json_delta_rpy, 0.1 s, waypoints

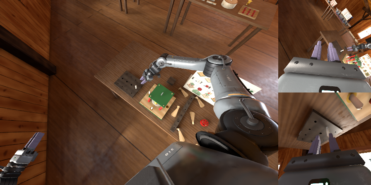R 521 -288 122, 20 45 -87, -91 41 0, 30. L 496 442 309, 73 -61 -31, -44 -76 47, 24. Base. Head -35 69. Camera 206 -32 873, 30 -21 -93, -57 -82 0

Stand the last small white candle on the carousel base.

{"right": {"position": {"x": 1.5, "y": 20.0, "z": 0.7}, "rotation": {"roll": 0.1, "pitch": -0.1, "yaw": 1.6}}, "left": {"position": {"x": -0.3, "y": -0.3, "z": -0.2}, "rotation": {"roll": 0.0, "pitch": -0.2, "yaw": 0.1}}}
